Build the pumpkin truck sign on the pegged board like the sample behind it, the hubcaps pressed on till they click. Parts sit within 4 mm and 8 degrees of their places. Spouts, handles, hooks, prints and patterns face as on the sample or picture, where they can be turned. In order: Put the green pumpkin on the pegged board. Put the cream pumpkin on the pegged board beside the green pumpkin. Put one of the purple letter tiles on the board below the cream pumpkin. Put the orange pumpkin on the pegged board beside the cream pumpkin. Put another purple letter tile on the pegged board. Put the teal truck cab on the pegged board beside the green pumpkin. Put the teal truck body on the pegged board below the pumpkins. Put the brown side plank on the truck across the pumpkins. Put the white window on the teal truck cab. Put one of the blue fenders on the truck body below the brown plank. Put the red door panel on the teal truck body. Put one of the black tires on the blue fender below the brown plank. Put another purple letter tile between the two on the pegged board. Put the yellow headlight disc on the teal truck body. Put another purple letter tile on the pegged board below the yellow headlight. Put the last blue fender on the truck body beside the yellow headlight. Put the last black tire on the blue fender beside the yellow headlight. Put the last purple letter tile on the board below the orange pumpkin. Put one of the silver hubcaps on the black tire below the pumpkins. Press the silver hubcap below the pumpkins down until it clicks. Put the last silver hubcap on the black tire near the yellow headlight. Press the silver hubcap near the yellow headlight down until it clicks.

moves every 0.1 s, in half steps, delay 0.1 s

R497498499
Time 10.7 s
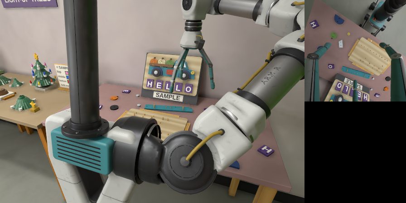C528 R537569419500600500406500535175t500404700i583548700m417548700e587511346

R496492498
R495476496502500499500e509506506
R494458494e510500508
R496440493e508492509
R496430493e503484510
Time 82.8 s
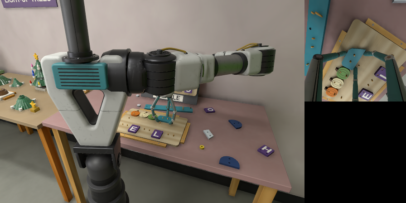C528 R516630446500600500464501407064t500460700i532520699m468519699e594542407

R497478499t500494500i507503500m493503500
R497464502500498500500m494503500
R496444521500492500500
R494434548500486500500
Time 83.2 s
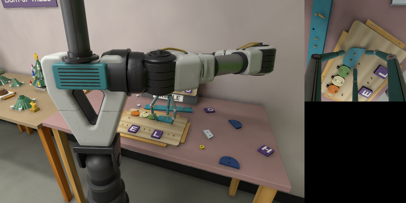C528 R516626447500600500464501407078t500454700i539522699m461522699e594541406

R492442582500482500500
R490462607500480500500e473482559
R489480621500478500500e468486566
R490492626500478500500e464490568
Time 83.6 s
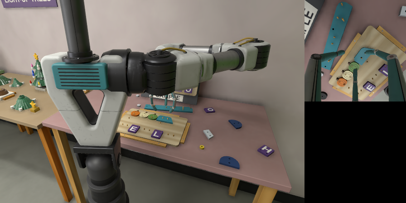C528 R515618460500600500474500404078t500454700i539523699m461523699e591539412

R491502616502482499500
R491510597
R494516567
R496518540
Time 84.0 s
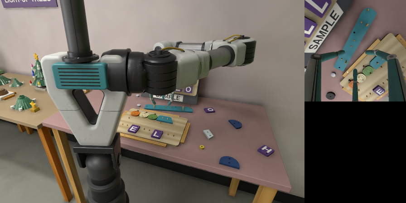C528 R514619478500600500483500402079t500454700i539523699m461523699e585537424

R498516520
R498512508
hold
hold
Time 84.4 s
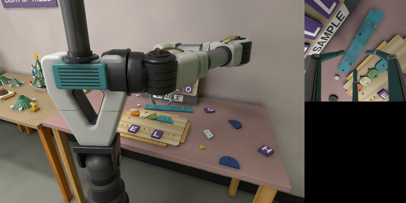C528 R514622482501600500483500401079t500454700i539523699m461523699e583539427

hold
R498498497
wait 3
R499512498498498501500
R499528498
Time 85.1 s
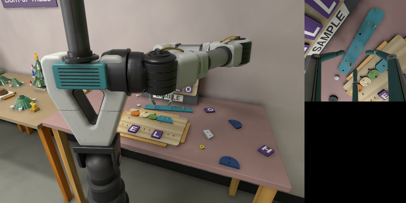C528 R514622482501600501483501401079t500454700i539523699m461523699e583539427

R499542498
R498546497
R498540497
R498534497
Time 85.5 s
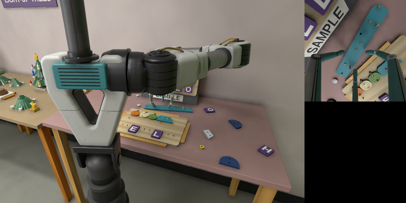C528 R514628482500600500484500401079t500454700i539523699m461523699e583541427

R499524498
R499514498
R497506499
hold
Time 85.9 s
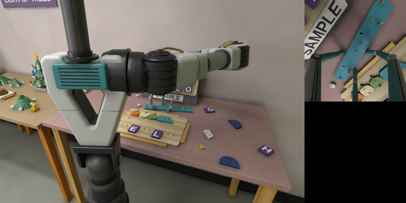C528 R514633482500600500484500401079t500454700i539523699m461523699e582543427

hold
Rt500506500i495497500m505497500
Rt500511500i491494500m509494500
Rt500512500i490494500m510494500
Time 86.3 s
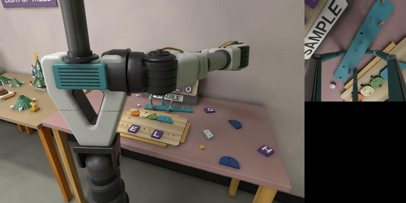C528 R514633482500600500484500401073t500457700i537521699m463521699e582543427

Rt500499500i490494500m499500500
Rt500503499i498498500m502498500
Rt500508499i495495499m507494499
Rt500513498i489492497m514492497
Rt500513498i487491497m513492497
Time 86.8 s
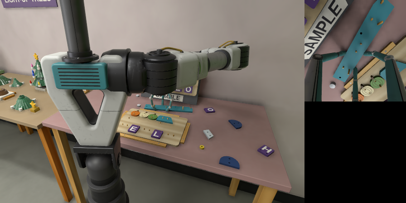C528 R514633482500600500484500401065t500459700i532519699m467520699e582543428

Rm508492498
Ri494491498m504492499
Rm504491499
Ri496490498m504491499
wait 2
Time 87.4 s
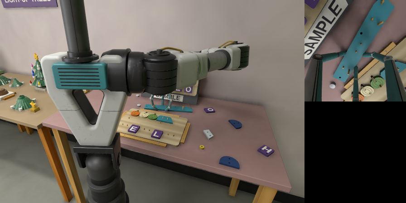C528 R514633482500600500484500401058t500459699i527518698m473518699e582543427

R498480497
R497458495i497489499m503491499
R489422486500504500500e506468491
R479400469500506500500e507460489
R458406439500512500500i492494498m507493498e505462490
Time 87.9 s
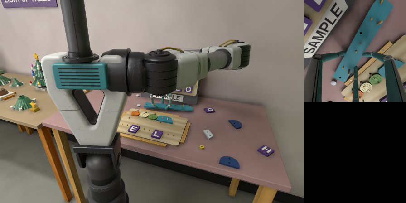C528 R514628481500600500483500401058t500459699i527518699m473518699e583542427

R440430410499516498500e505472492
R425460389497520499500e496484505
R417480379497522499500e492494514
R414494374498522501500i494491498e481498523
